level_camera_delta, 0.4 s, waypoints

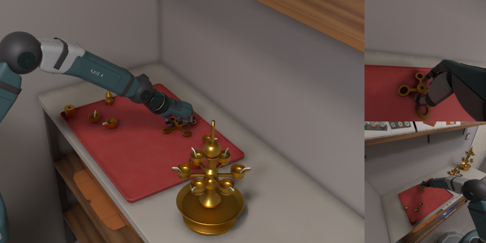R -6 907 1367, -1 90 44, 100 0 3, 25, tips 15 19 124, 15 75 125, 6 44 74. Base. Camera 930, 0 55 83, 100 0 0

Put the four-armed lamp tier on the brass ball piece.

R500504500500500500497t500506500i500494500m500500500 B500500500
